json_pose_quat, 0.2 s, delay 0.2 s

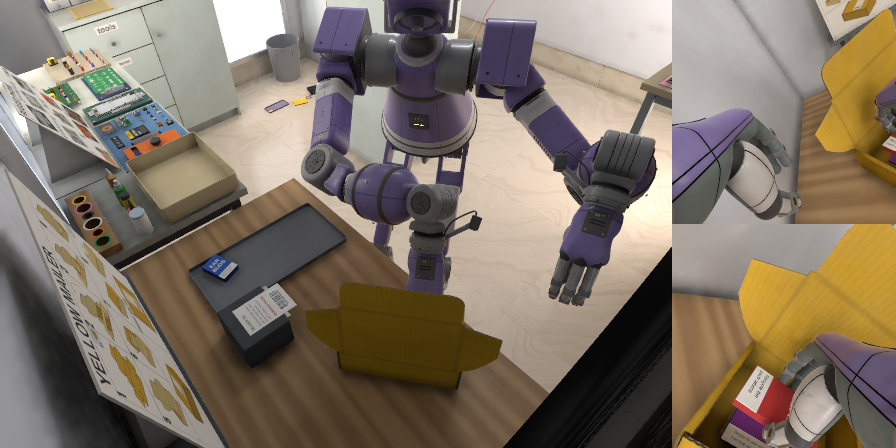R 591 131 110, 1 0 -100, 100 10 1, 45, tips 15 16 124, 21 77 126, 4 76 125, -12 76 122. L 570 334 248, 20 -5 -98, -96 21 -20, 30, tips 15 -24 124, 21 -70 125, 4 -69 125, -13 -70 121. Base. Camera 1105 178 883, -65 -27 -71, -31 95 -8
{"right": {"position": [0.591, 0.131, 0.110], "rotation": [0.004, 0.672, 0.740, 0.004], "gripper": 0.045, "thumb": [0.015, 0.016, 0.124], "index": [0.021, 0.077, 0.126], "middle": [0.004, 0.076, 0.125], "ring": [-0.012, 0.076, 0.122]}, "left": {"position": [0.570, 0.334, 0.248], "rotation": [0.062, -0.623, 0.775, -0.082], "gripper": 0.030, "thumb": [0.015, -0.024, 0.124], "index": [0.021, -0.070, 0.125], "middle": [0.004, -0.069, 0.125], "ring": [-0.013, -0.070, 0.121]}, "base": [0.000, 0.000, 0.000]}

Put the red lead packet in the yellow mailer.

{"right": {"position": [0.598, 0.132, 0.061], "rotation": [0.008, 0.672, 0.740, 0.009], "gripper": 0.031, "thumb": [0.015, 0.027, 0.123], "index": [0.021, 0.071, 0.125], "middle": [0.003, 0.072, 0.124], "ring": [-0.012, 0.073, 0.122]}, "left": {"thumb": [0.015, -0.025, 0.124]}}
